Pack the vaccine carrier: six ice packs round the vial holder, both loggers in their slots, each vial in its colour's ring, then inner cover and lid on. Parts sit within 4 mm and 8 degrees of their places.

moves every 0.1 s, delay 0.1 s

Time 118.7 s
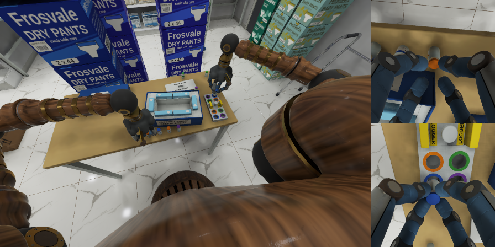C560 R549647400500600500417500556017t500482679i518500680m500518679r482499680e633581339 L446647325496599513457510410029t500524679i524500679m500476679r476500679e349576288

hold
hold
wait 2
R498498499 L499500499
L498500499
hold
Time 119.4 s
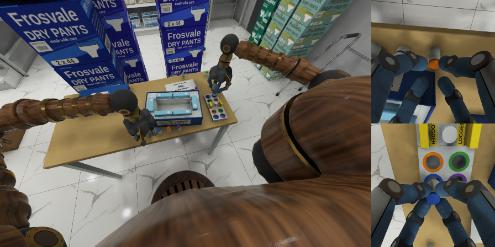C560 R549647400500600500417500556017t500482679i518500680m500518679r482500680e633581339 L446647325496599513457510410029t500524679i524500679m500476679r476500679e349576289

hold
R499502499500500499500 L499509500
R499505500500500498500 L498518501
R499506500 L498519500
R499505499500500499500 L499515499
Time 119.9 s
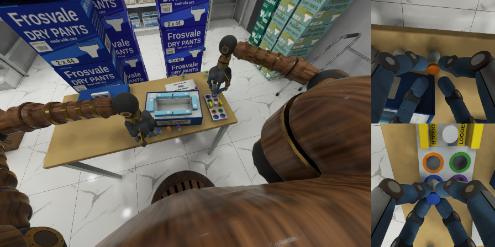C560 R548649401501600500417501556017t500482679i518500680m500518679r482500680e632582339 L446652326496599513457510410029t500524679i524500679m500476679r476500679e349579288

R499504499m500495498r508500496 L500508499
R499504499
R500505499
R500506499
R499505498
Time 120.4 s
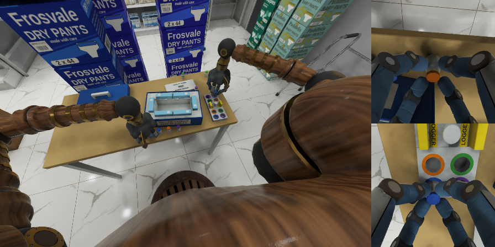C560 R549652401502600500417502556017t500482679i518500680m500519679r482499680e632583340 L446656326496599513457510410029t500524679i524500679m500476679r476500679e349581287

R499504498
R500502499
hold
hold
Ri494500497m500496498r506501497 Lt500496500i497500500m500503500r503500500
Rt500501499i498500499m500499499r502500499 Lt500494500i495500500m500505500r505500500
